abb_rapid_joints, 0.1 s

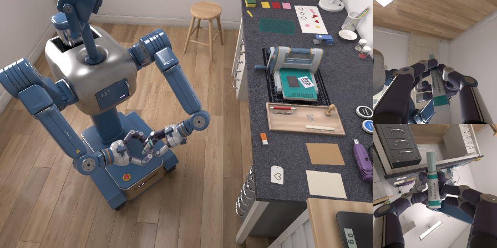R joints 154 11 115 -106 66 -31, 507 -44 151, 13 94 -32, -93 22 29, 34, tips 0 -26 129, 12 25 131, -12 25 131. L joints 139 -13 85 64 -89 136, 504 -41 118, -37 -78 -50, 90 -44 2, 5, tips 0 13 146, 12 -3 145, -12 -15 147. Torso joints 487. Camera 1023 -292 1002, -47 39 -79, 64 77 0
T_ROB_R: MoveAbsJ [154.0,10.7,115.3,-105.5,66.4,-31.3], vmax, fine, tool0;
T_ROB_R: g_MoveTo 33.7;
T_ROB_R: Set_thumb [0.0,-25.7,129.5];
T_ROB_R: Set_index [11.5,25.1,130.6];
T_ROB_R: Set_middle [-11.5,25.1,130.6];
T_ROB_L: MoveAbsJ [139.4,-12.7,85.1,64.2,-88.9,135.9], vmax, fine, tool0;
T_ROB_L: g_MoveTo 4.6;
T_ROB_L: Set_thumb [0.0,13.0,145.5];
T_ROB_L: Set_index [11.5,-2.7,145.0];
T_ROB_L: Set_middle [-11.5,-14.7,146.7];
Set_torso [487.0];

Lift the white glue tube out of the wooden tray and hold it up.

T_ROB_R: MoveAbsJ [153.5,9.1,115.3,-103.8,67.2,-32.0], vmax, fine, tool0;
T_ROB_R: g_MoveTo 34.0;
T_ROB_R: Set_thumb [0.0,-25.8,129.4];
T_ROB_R: Set_index [11.5,25.8,130.6];
T_ROB_R: Set_middle [-11.5,25.8,130.6];
T_ROB_L: g_MoveTo 0.0;
T_ROB_L: Set_thumb [0.0,7.7,143.7];
T_ROB_L: Set_index [11.5,-2.7,144.4];
T_ROB_L: Set_middle [-11.5,-6.3,143.5];
